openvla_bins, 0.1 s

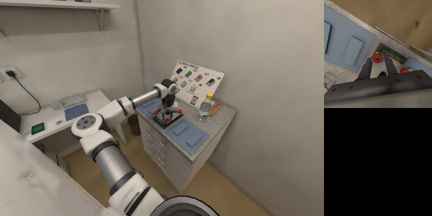R 32 66 677, 0 76 65, -100 -6 7, 35. Base. Camera 556, 0 -77 -64

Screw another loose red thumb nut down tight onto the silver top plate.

130 124 127 128 103 107 82 128 128 128
